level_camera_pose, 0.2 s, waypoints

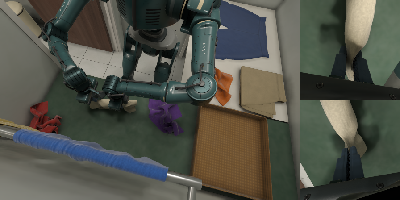R -247 654 251, 0 100 -1, -21 -1 -98, 2. L -115 663 225, 0 100 0, 21 0 98, 13. Base. Camera 1530, 4 93 36, 100 -5 0
R438664313500600499479499402002 L471666306500600500521500598013 B500500500

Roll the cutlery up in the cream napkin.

R439665315500600499479499402004 L472667309500600500521500598011
